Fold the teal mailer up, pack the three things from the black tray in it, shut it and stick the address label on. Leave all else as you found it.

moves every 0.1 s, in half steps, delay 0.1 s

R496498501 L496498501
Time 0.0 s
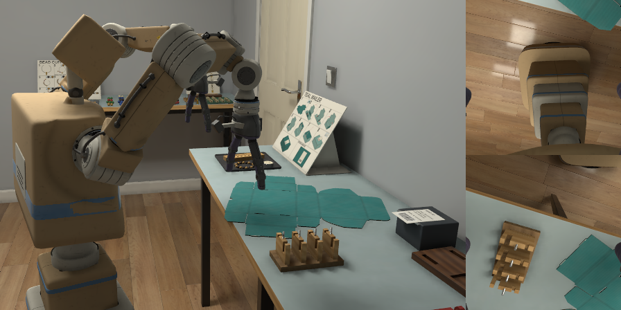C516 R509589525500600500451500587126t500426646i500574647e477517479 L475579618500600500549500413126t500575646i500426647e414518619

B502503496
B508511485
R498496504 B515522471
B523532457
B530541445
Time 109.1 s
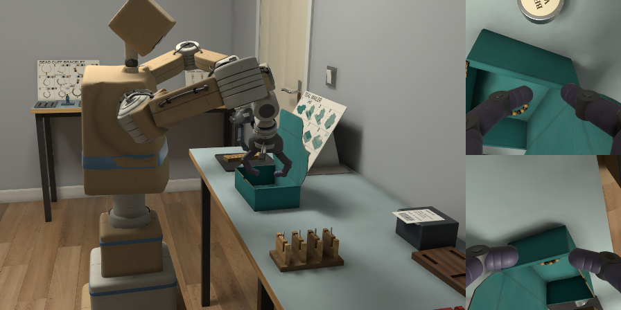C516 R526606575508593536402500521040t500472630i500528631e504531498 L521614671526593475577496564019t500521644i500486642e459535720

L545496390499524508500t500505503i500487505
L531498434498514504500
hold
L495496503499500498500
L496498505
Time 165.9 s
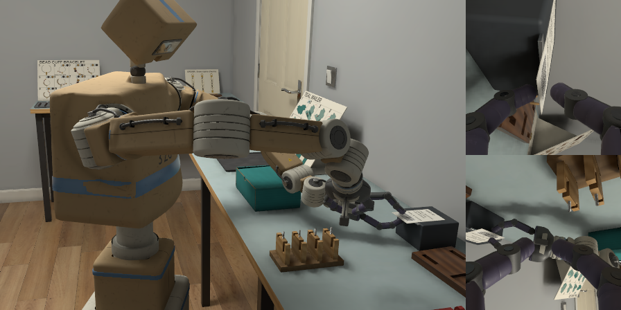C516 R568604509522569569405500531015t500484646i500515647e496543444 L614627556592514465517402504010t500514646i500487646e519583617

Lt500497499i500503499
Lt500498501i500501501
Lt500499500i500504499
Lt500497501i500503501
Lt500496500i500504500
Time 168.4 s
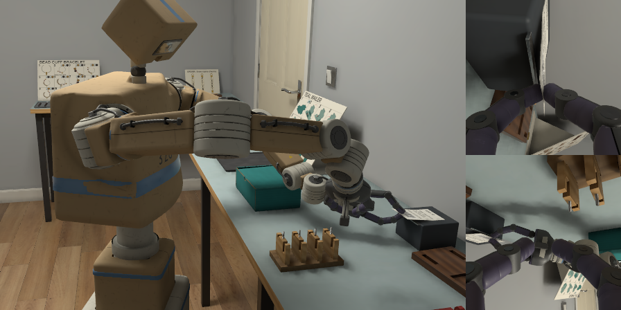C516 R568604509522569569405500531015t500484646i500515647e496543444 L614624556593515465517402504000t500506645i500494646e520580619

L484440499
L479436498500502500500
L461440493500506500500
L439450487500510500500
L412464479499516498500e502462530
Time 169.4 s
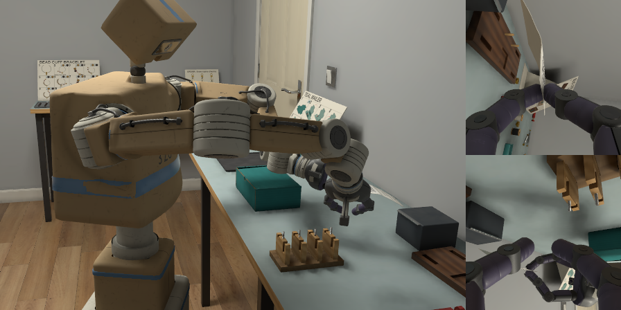C516 R568604509522569569405500531015t500484646i500515647e496543444 L582604548583515447518402500000t500506645i500494646e521564637

L380486470499526498500e491534519
L386486471499526498500e494528509
L428490482499516498500e497516502
L468496493e499506498
L493498500497502500500
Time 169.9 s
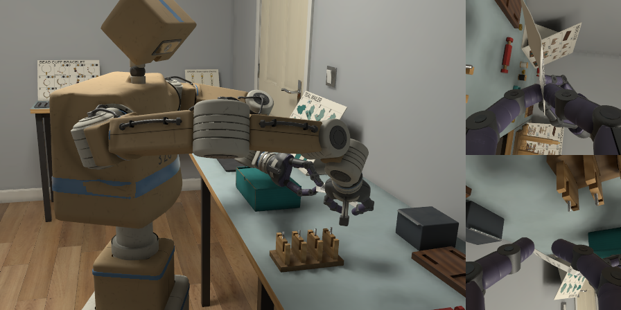C516 R568604509522569569405500531015t500484646i500515647e496543444 L555601540571515431517402496000t500506645i500494646e520570640

hold
hold
hold
hold
L497498500
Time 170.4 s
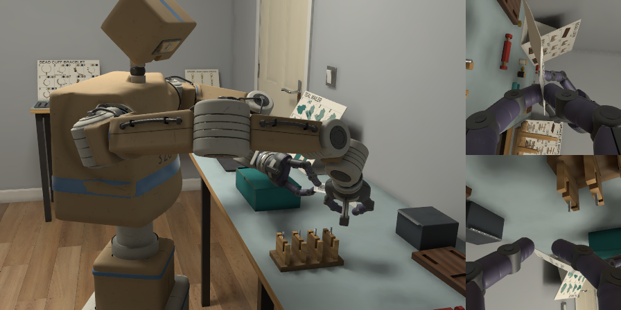C516 R568604509522569569405500531015t500484646i500515647e496543444 L554601540570514431517402497000t500506645i500494646e520571640

L497500500
hold
hold
hold
B499502503
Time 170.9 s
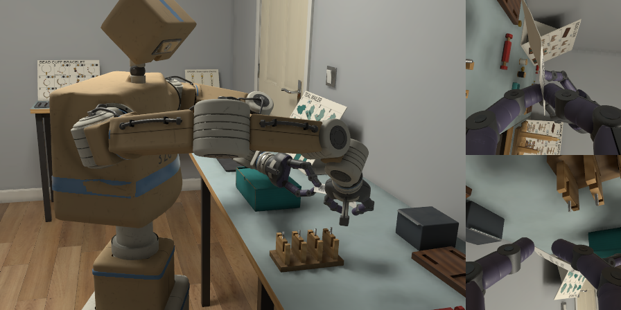C516 R568604509522569569405500531015t500484646i500515647e496543444 L554601540570514431517402497000t500506645i500494646e520571640

B494510514
B487521530
B481532546
B475541559
L496498505 B470546568
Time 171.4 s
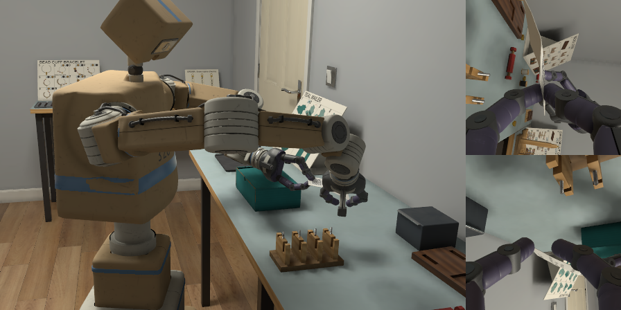C516 R567604527517569570403500523015t500484646i500515647e500543457 L551601557576514436517402498000t500506645i500494646e508571655

B468549572
B468549573
B470547569
B474541560
B479534549
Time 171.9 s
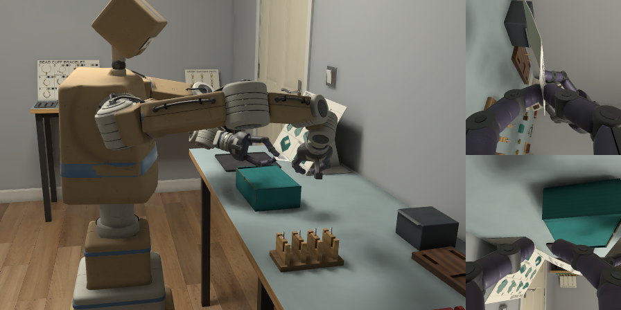C516 R554604586499570572400500498015t500484646i500515647e507543500 L531601611589514457517402503000t500506645i500494646e467571694

B486524534
B493512516
hold
hold
hold
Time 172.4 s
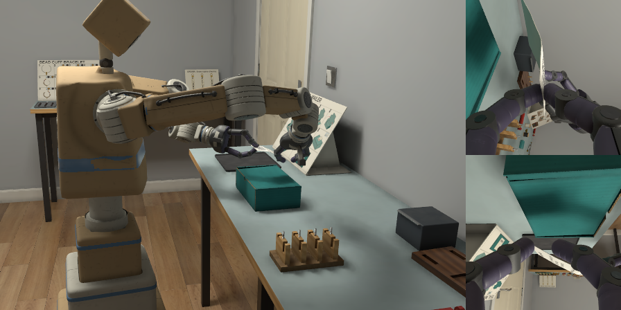C516 R545604609491570571401500488015t500484646i500515647e507543519 L519601631593514466517402505000t500506645i500494646e446571707

hold
hold
hold
hold
R494498492 L496522498
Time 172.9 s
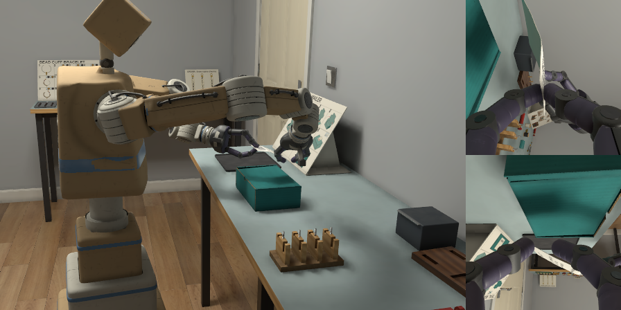C516 R545604608491569571401500488015t500484646i500515647e507543519 L520601631593514466517402505000t500506645i500494646e446571708

R492498486 L495542496
R494498487 L495534496e496538491
Le496520498
L497500500
hold
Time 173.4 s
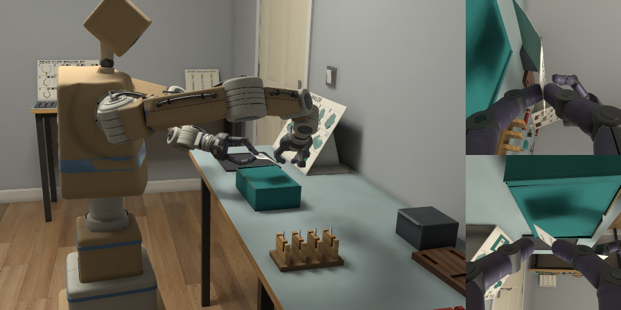C516 R544604606492569572401500488015t500484646i500515647e506543517 L519607630593514466517402505000t500506645i500494646e446577706

hold
hold
L496496501
L495496503
hold
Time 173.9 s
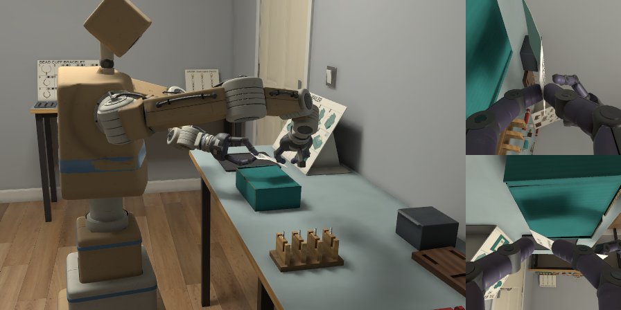C516 R544604606491569571401500488015t500484646i500515647e506543517 L519607630593514466517402505000t500506645i500494646e446578706

hold
hold
R493504522 L495518503
R490512544 L494536509501498502500e487534499
R487516558 L495542511499498506500e482534503
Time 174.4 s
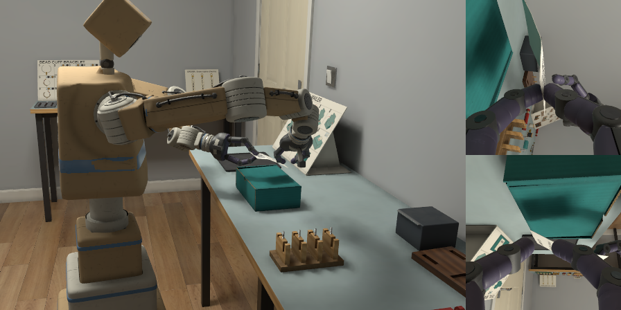C516 R544605607491569572401500488015t500484646i500515647e507543518 L519609631593514466517402505000t500506645i500494646e445578706

R490514559 L496532508496498512500e487512509
R489514557 L497522502493500522500e496478515
R489518554 L497512500492500530500
R489520550 L497506500492500533500
R485528548 L498506501493500535500
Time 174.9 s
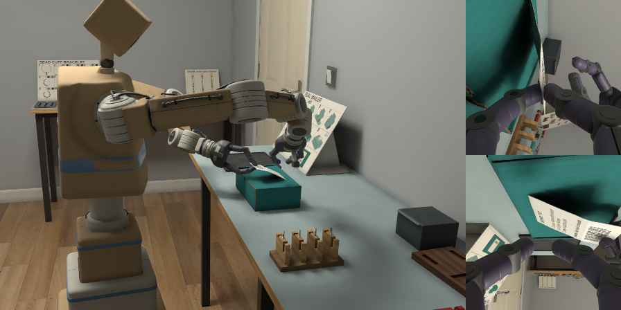C516 R542609622491570571401500488015t500484646i500515647e508547530 L519617632590526466531405509000t500506645i500494646e443579709

R487532544 L498506501493502535500
R488536538 L498508501492502533500
R489534530 L498506501495500523500
R492528520
R494524512 L497498500
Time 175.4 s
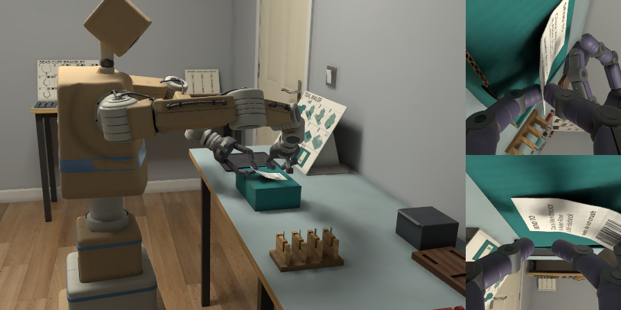C516 R539619633491570571401500488015t500484646i500515647e508553540 L519620632581546464554417515000t500506645i500494646e444568711

R495522506
R496518501
R497514500 Lt500495498i500509496
L499496498t500498500i500503499
L500494500t500501500i500499500
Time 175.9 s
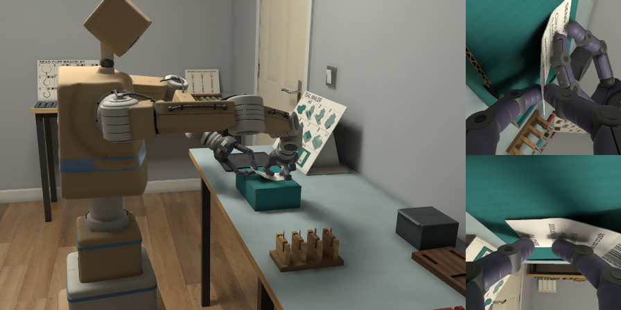C516 R539624636491569572401500488015t500484646i500515647e508557542 L519620633580547464555418515000t500506645i500494646e445567711

L502494499t500503500i500497500
L503494500t500500499i500500499
L503492500t500502500i500498500
L503492500t500505500i500493500
Lt500509500i500488500
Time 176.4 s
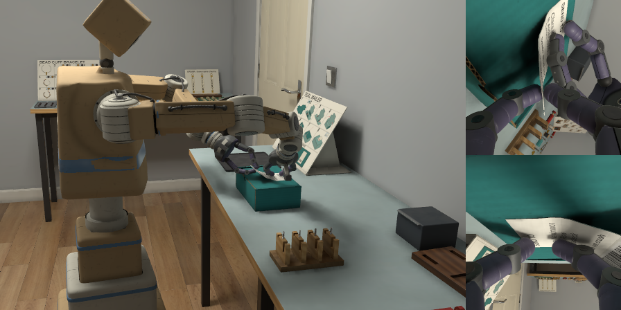C516 R539624636492569572401500488015t500484646i500515647e508557542 L520619633580547464555418515000t500508645i500493646e445566711

Rt500499501 L500494500t500506500
L501492502t500507501i500487501
L503492500t500507501i500488501
R496506498 L502492499i500489500
L502494499t500504500i500492500
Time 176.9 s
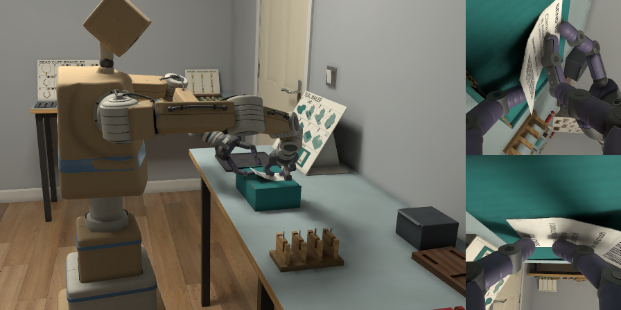C516 R539624636492569572401500488015t500485646i500516647e508557542 L520618633580547464555418515025t500519646i500478646e445565711

Li500496500
R496506498498498501500
Rt500498501 Li500501501
L497496500i500503501
Li500504501
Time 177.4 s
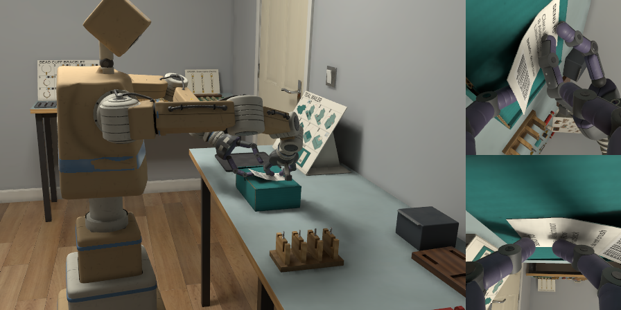C516 R539624636491569572401500487015t500485646i500516647e508557543 L521617633580547464555418515036t500523646i500471646e445565710

Li500504501
L499498498i500504500
Rt500497501 Li500503500
L496498498i500503500
Ri500500499 L488498496i500502500
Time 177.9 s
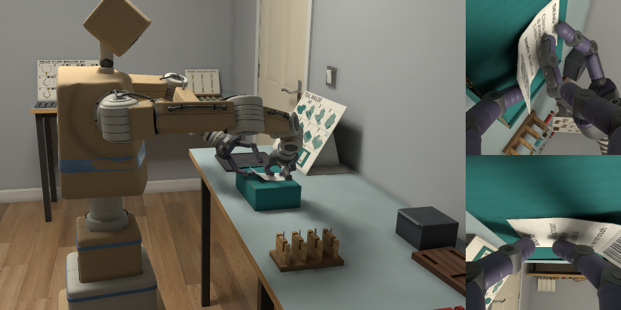C516 R539624636491569572401500487015t500485646i500516647e508557543 L521617633580547464555418515030t500523646i500476647e445565710

L478498493
L473498492
R496502498t500496501i500501500 L470496492i500500499e500492503
R495492496i500501501 L461488491e498490504
R492480496t500493501i500503501 L452478495
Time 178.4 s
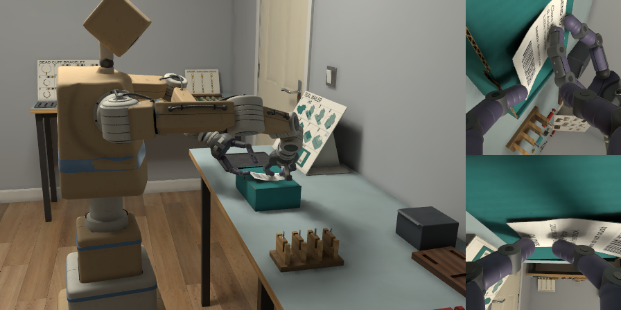C516 R539624636491569572401500487015t500484646i500516646e508557543 L516617632580547464555418515028t500523646i500478647e444565711

R487478495 L452470526i500499500
R479486495t500497500i500505500 L460466565
R478494496 L469464595
R479496495t500498499i500505500 L475462613
R481498494 L477464617e384470565
